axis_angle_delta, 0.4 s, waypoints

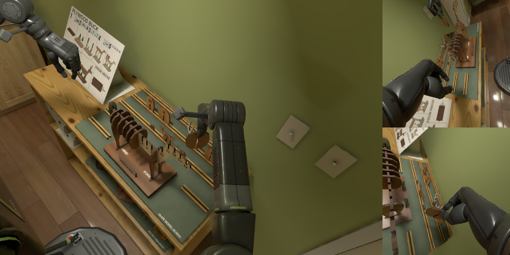R 552 -144 1143, 1 3 -100, 70 71 3, 0, tips 15 36 125, 17 52 126, 6 45 64, -10 42 58, -21 41 52. L 376 310 1151, -1 0 -100, -58 82 1, 5, tips 15 -32 125, 16 -61 125, 6 -43 74, -10 -40 66, -22 -39 60. Base. Camera 145 -382 1703, 54 36 -76, 68 -72 14

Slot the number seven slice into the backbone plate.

right position: -4.8 5.9 3.6; rotation: 0.03 -0.02 1.00 17.2; thumb: 0.1 0.9 -0.3; index: 0.0 -0.3 -0.2; middle: 0.0 0.0 0.0; ring: 0.0 0.1 0.0; little: 0.1 0.0 0.0
left position: 0.0 0.0 0.0; rotation: 0.56 -0.56 -0.61 0.3; gripper: 0.4; thumb: 0.0 0.0 0.0; index: 0.0 0.1 0.0; middle: 0.0 0.1 -0.1; ring: 0.0 0.0 0.0; little: 0.0 0.0 0.0
base: 0.0 0.0 0.0
